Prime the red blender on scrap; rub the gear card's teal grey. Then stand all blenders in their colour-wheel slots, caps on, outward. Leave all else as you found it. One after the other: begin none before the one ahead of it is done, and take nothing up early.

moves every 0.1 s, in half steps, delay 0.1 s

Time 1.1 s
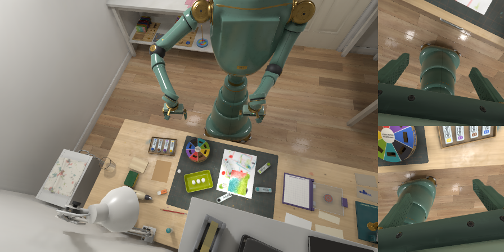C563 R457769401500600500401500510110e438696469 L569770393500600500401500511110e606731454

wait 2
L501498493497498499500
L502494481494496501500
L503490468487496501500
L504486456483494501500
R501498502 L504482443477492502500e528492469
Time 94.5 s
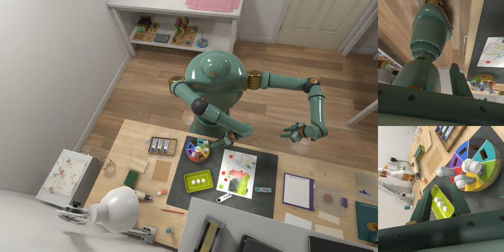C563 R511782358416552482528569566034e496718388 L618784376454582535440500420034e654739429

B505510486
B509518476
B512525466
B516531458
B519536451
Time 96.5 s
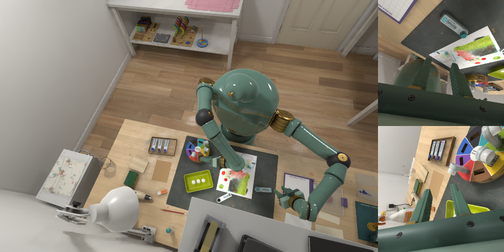C563 R497782338420552531560569539034e501718371 L596784293481582554406500467034e655739317

hold
hold
hold
hold
B499497504
B495490514
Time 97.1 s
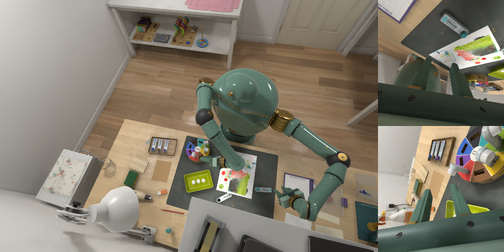C563 R497782338420552531560569539034e501718371 L596784294481582554406500467034e655739318

B491480526
B487470539
B484461551
B482454560
B480448567
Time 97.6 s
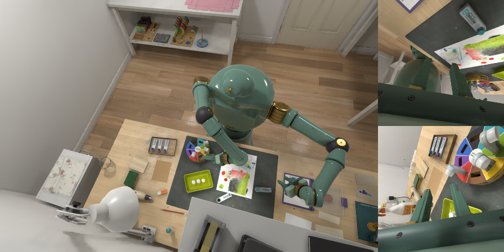C563 R501782342417552522555569546034e501718375 L604784309475582552410500456034e660739340

B478445571
B478444572
B479445571
B479447568
B481452562
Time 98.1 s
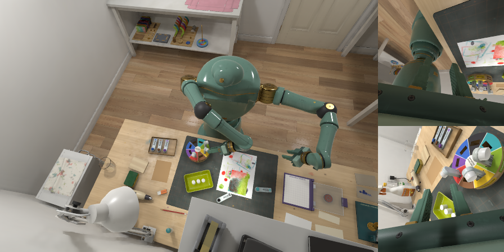C563 R507782351414552499541570559034e499718382 L616784346462582543425500434034e662739390

B484459553
B487468542
B490478529
B494488516
hold
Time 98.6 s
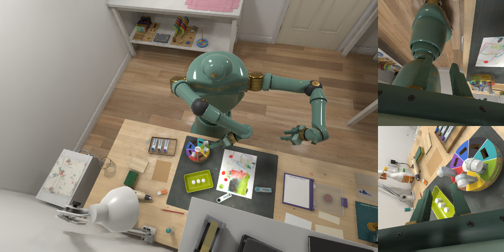C563 R510782357416552483530569565034e496718387 L618784373455582535438500421034e655739425

hold
hold
hold
hold
hold
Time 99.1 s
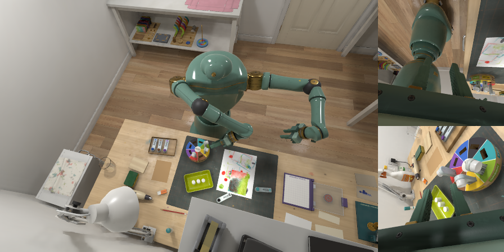C563 R510782358416552483529569566034e496718387 L618784374455582535439500421034e655739426

R491508485500496487500
R480516465499490470500
R467524443498484453500
R459530426498480439500
R456532419498478430500
